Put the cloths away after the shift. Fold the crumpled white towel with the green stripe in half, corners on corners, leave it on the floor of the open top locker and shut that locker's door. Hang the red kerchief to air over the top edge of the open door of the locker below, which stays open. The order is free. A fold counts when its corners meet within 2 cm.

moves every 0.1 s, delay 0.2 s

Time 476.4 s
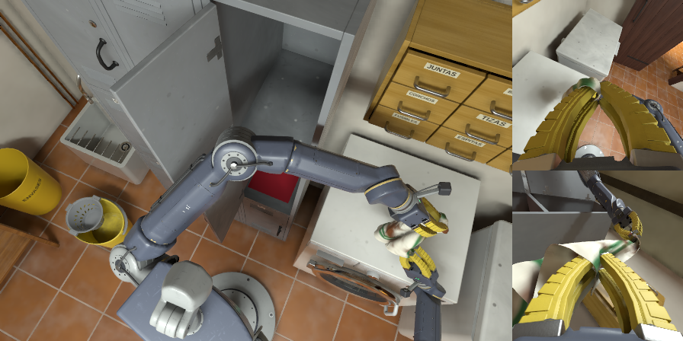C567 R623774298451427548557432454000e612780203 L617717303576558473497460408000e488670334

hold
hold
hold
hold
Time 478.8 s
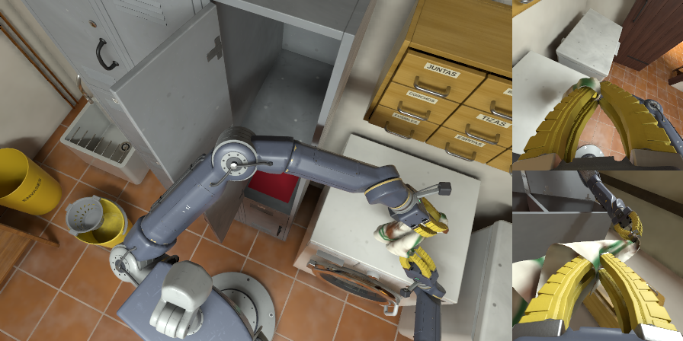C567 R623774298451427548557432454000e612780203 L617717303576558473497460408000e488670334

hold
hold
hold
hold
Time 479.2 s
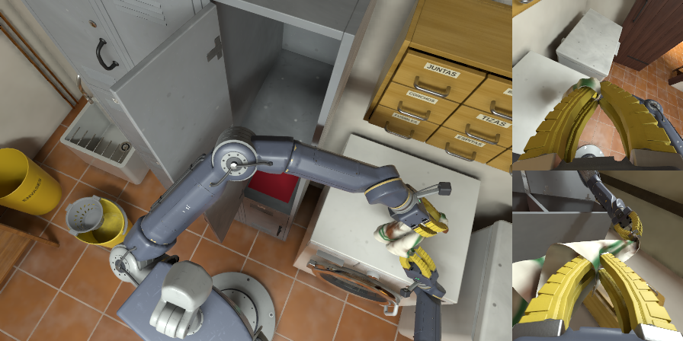C567 R623774298451427548557432454000e612780203 L617717303576558473497460408000e488670334

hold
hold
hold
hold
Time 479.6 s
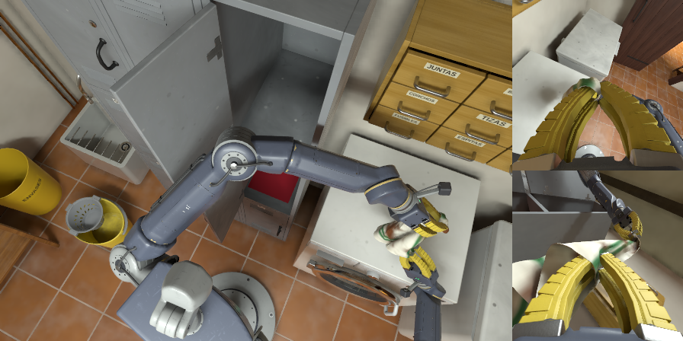C567 R623774298451427548557432454000e612780203 L617717303576558473497460408000e488670334

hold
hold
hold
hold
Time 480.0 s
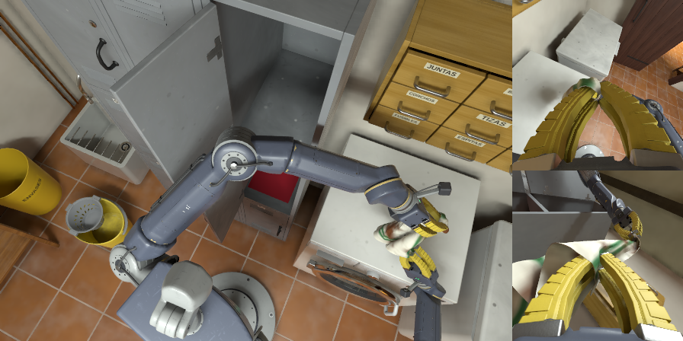C567 R623774298451427548557432454000e612780203 L617717303576558473497460408000e488670334

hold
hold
R501500499501501499500 L499501500e499502504
R502500499501502497500 L499501499499499499500e498502506
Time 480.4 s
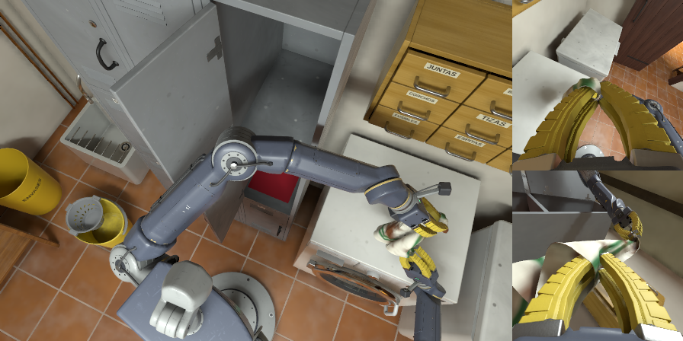C567 R623774298451427548557432454000e612780203 L617717303576558473497460408000e488670334

R504500499500503495500 L498502500498498498500e496500505
R506499498500504493500 L496502500498497498500e495497504
R508499497501506491500 L495502500497496497500
R510499497501508489500 L494502499496496496500
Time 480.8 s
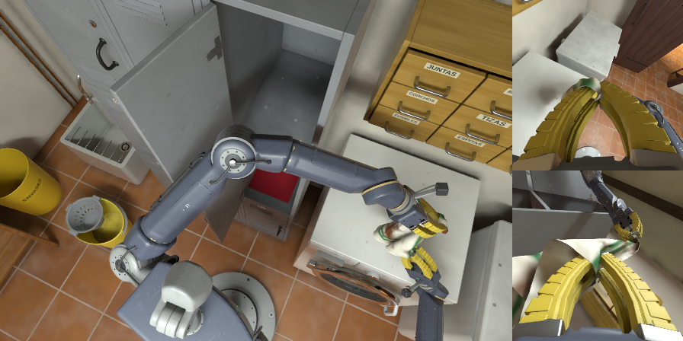C567 R624774297448430549550429452000e612780202 L616718303578556473499458409000e487671336

R512498497501509488500 L494504498496496496500
R512497496501508488500 L493504498496495496500
R512498496501508488500 L493503498496495496500
R512498496501509487500 L493503499496495496500
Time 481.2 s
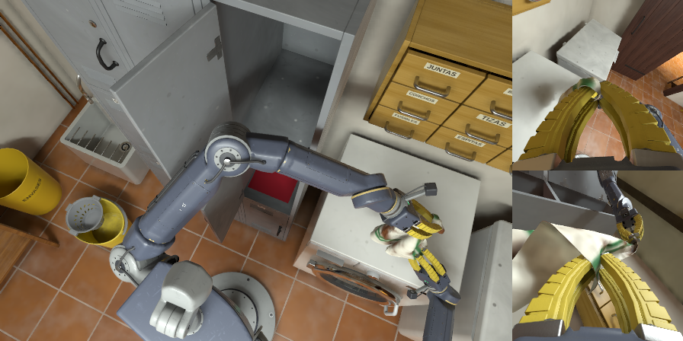C567 R629773296443438555532422446000e613777201 L614719302583550475502453412000e484666334

R512497497501509487500 L494504499496495496500
R511496497501509487500 L493504499496495496500
R511495496501509488500 L493504498495495496500
R511495496501509488500 L493503499495494496500
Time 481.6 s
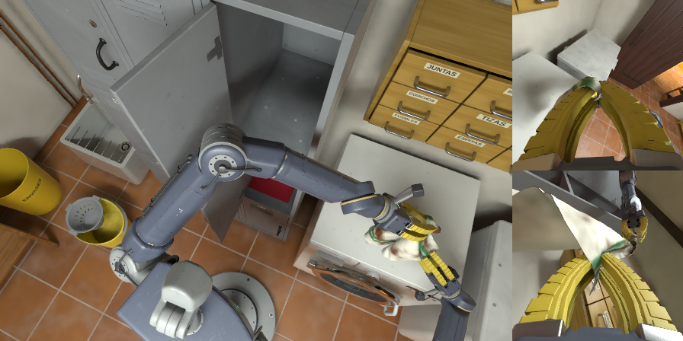C567 R634772294440448561510419442000e614773199 L611721302588543479505447415000e481661329

R511495497501508487500 L493504499495494496500
R510494496501508486500 L492505499495495497500
R509493495501507485500 L491506499495494498500
R508493493501506485500 L490507499494494499500
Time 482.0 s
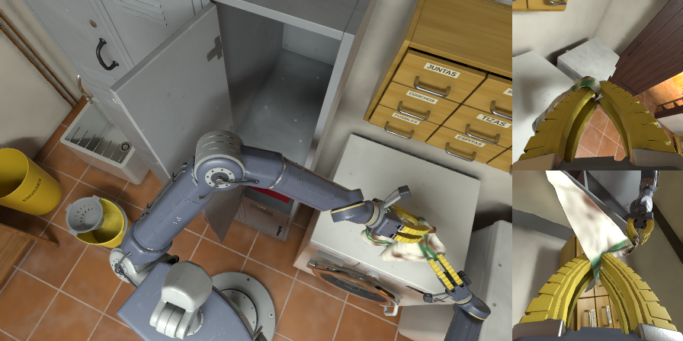C567 R638770293439459568487420441000e614769195 L608723301591537483509441420000e480657322

R508492490501505484500 L488508497492494500500
R508490490501504483500 L486509498490493500500
R507488489502503482500 L486509497490493501500e496496496
R505487488502502482500 L486510496490493502500e496497500
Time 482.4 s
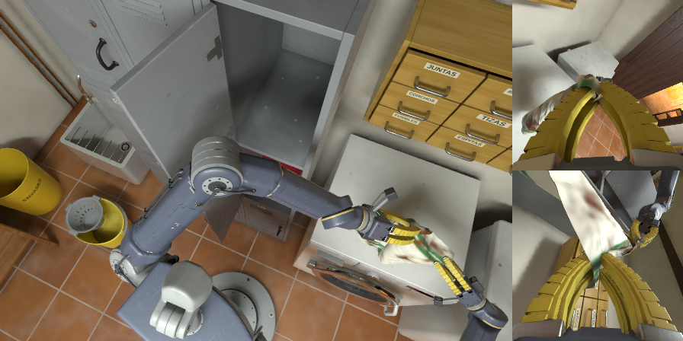C567 R642767289437473572464427442000e615764192 L603726301593535487516432429000e479654317

R504486490501503482500 L485511497490493502500e496498503
R503485490501503481500 L485511496490494502500
R501485490502502481500 L485511496490494502500e497500505
R500486491502502482500 L486511498490493502500e498501507
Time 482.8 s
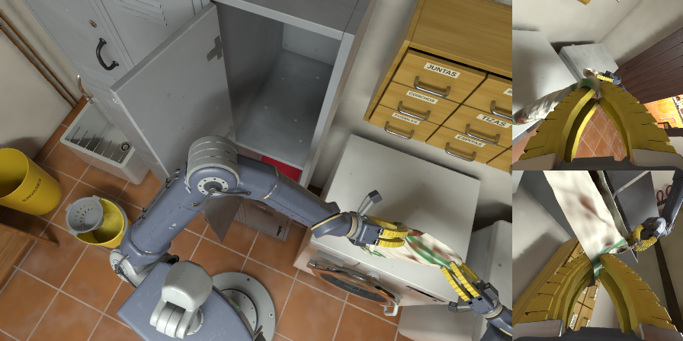C567 R643761284434489575444441442000e615757187 L596730299593536491524423441000e477653318

R498487492501501483500 L487512497490492502500
R498489493500501483500 L488514497489492503500
R497493495500500484500 L490516497489492503500e503504503
R497496495500499484500 L491517498489491504500e504506508
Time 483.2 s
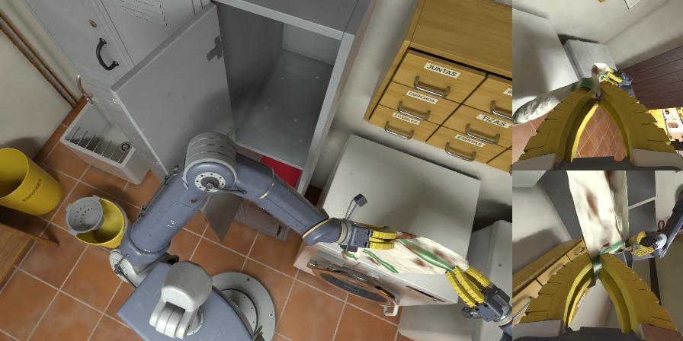C567 R643755281435505576430458442000e615751182 L591735298593538496533416457000e477653319

R497498496500498484500 L492518499489491504500e505506504
R497499496500498485500 L492519499489491505500e506505500
R496499497500498485500 L493519498489491504500e507506503
R496499497500498486500 L493517499490491504500e506509508
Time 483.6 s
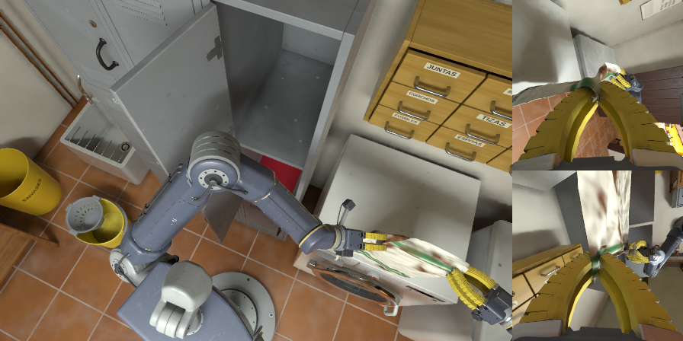C567 R642754279436520575423475441000e614748179 L587743297590543501542413476000e479656321

R496499498499498488500 L494515499492492504500
R496499498499498490500 L495512499493494503500
R497499498500499493500 L497508498495496502500
R498500499500500496500 L498505500497498501500
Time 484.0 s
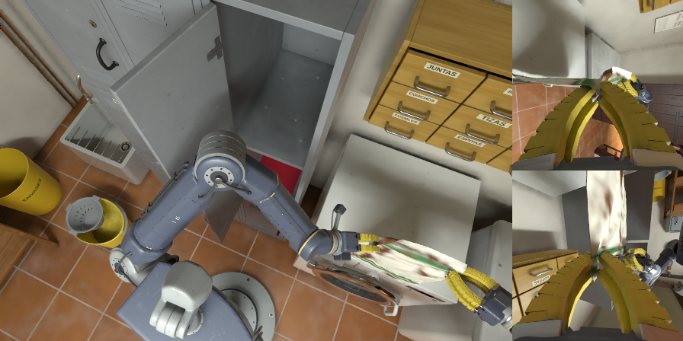C567 R640754278439532572422489439000e613745177 L585749297587548506548413492000e482658323

R499500500 L499502500498499501500
hold
hold
L500500500
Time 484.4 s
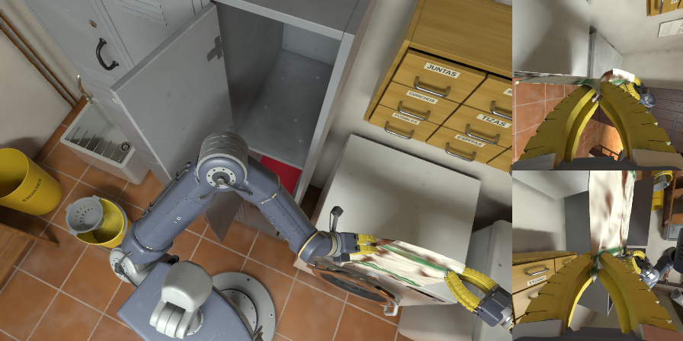C567 R639754278440534572421492439000e613745176 L584751297587550506550413496000e482659323

hold
hold
hold
hold
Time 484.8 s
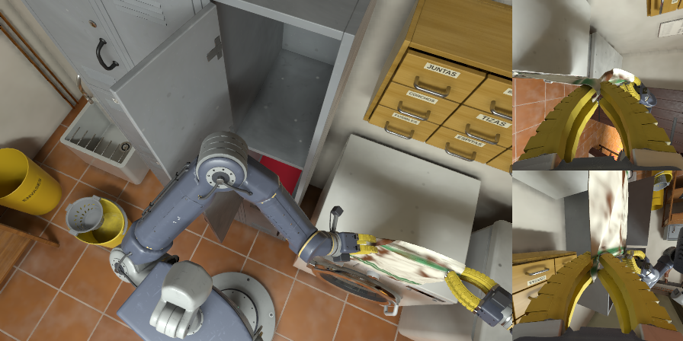C567 R639754278440534572421492439000e613745176 L584751297587550506550413496000e482659323

hold
hold
hold
hold
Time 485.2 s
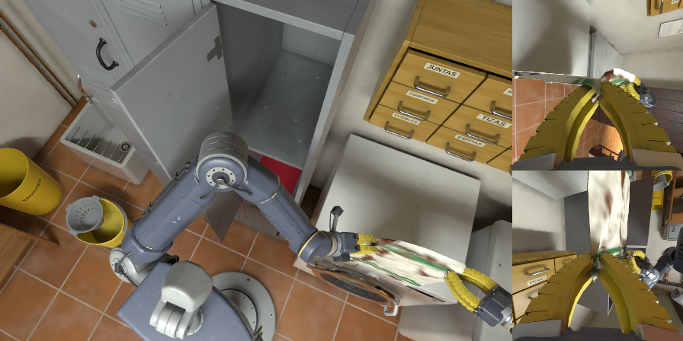C567 R639754278440534572421492439000e613745176 L584751297587550506550413496000e482659323

hold
hold
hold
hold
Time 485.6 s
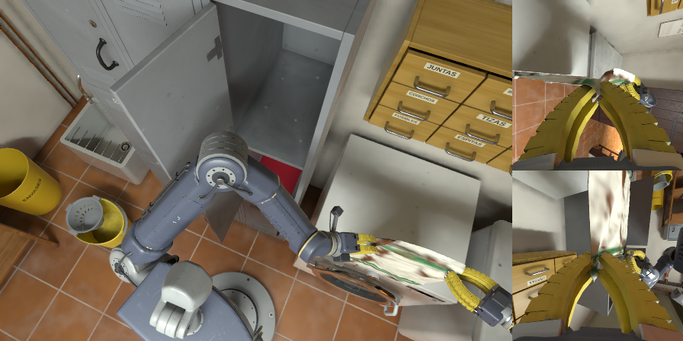C567 R639754278440534572421492439000e613745176 L584751297587550506550413496000e482659323

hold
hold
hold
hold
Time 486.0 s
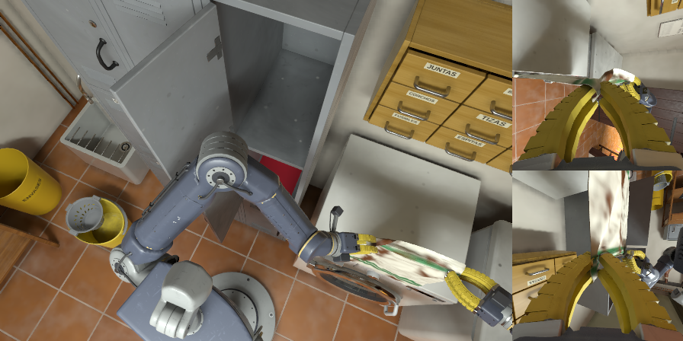C567 R639754278440534572421492439000e613745176 L584751297587550506550413496000e482659323

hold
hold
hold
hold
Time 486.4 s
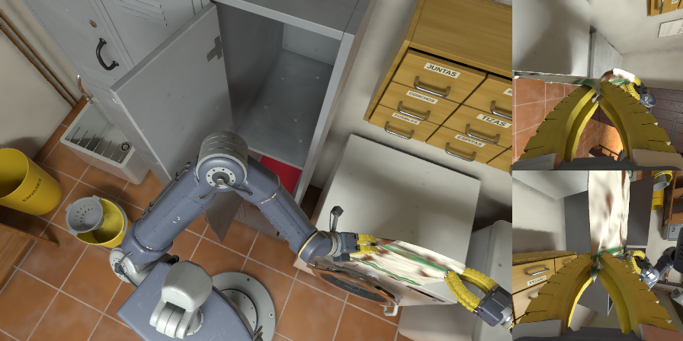C567 R639754278440534572421492439000e613745176 L584751297587550506550413496000e482659323

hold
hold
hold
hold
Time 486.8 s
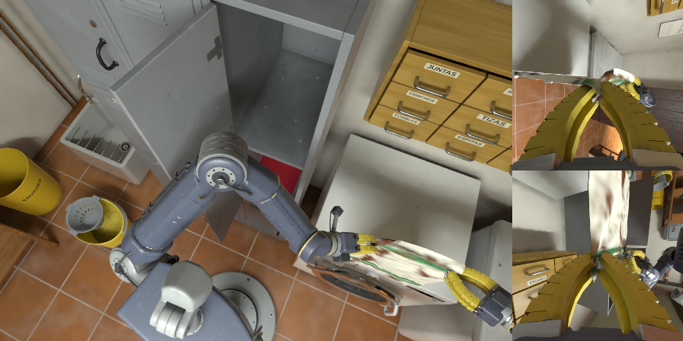C567 R639754278440534572421492439000e613745176 L584751297587550506550413496000e482659323

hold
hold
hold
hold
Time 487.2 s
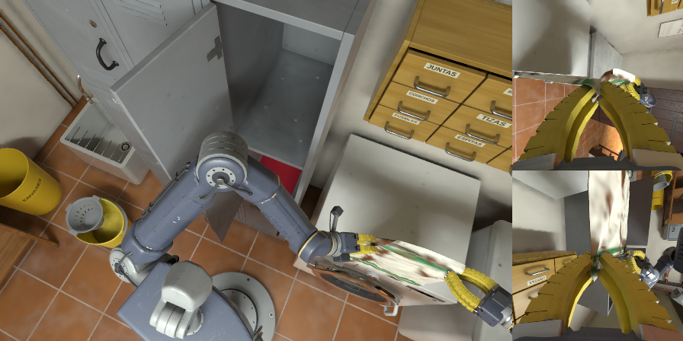C567 R639754278440534572421492439000e613745176 L584751297587550506550413496000e482659323

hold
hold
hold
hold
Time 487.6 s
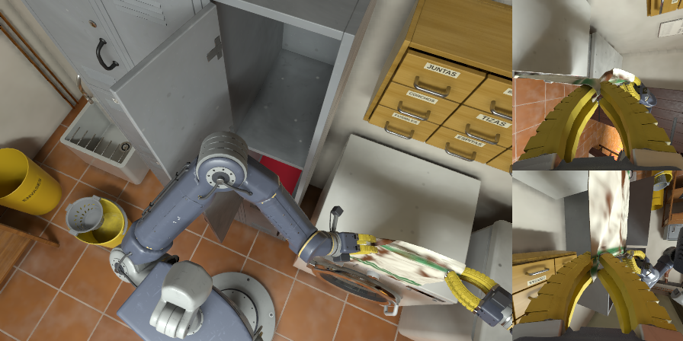C567 R639754278440534572421492439000e613745176 L584751297587550506550413496000e482659323

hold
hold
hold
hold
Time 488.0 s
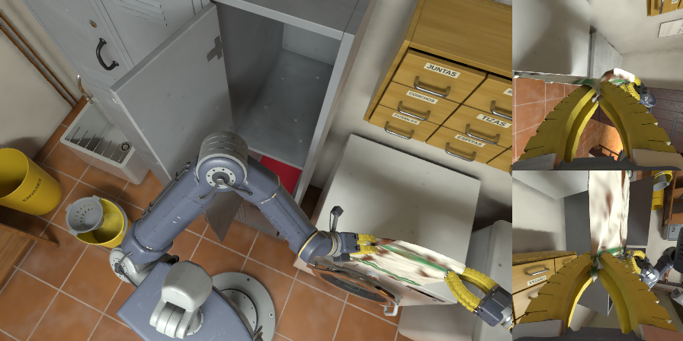C567 R639754278440534572421492439000e613745176 L584751297587550506550413496000e482659323

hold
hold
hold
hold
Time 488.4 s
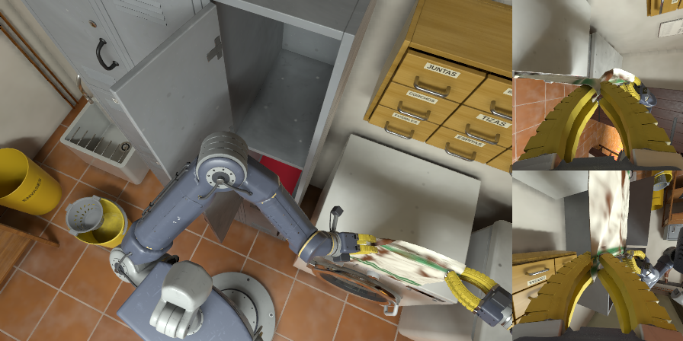C567 R639754278440534572421492439000e613745176 L584751297587550506550413496000e482659323

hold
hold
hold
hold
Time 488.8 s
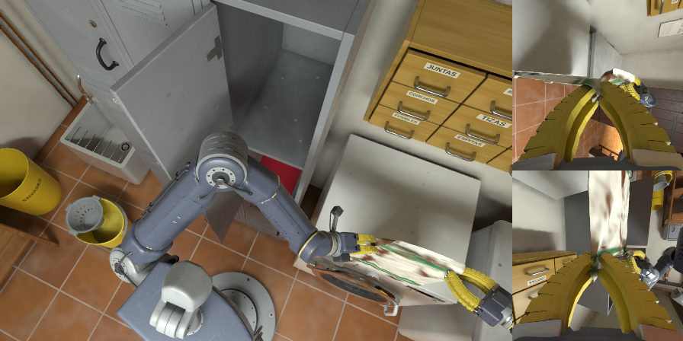C567 R639754278440534572421492439000e613745176 L584751297587550506550413496000e482659323

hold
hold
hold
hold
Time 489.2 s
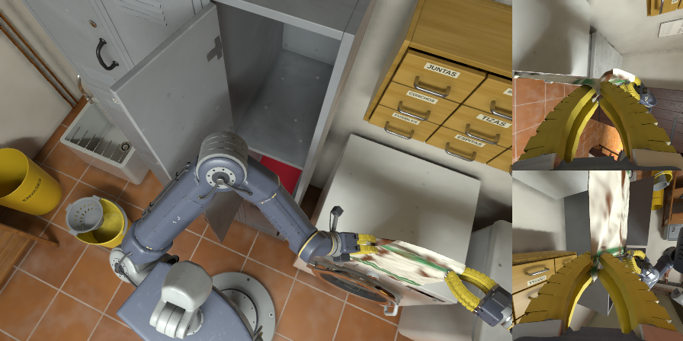C567 R639754278440534572421492439000e613745176 L584751297587550506550413496000e482659323

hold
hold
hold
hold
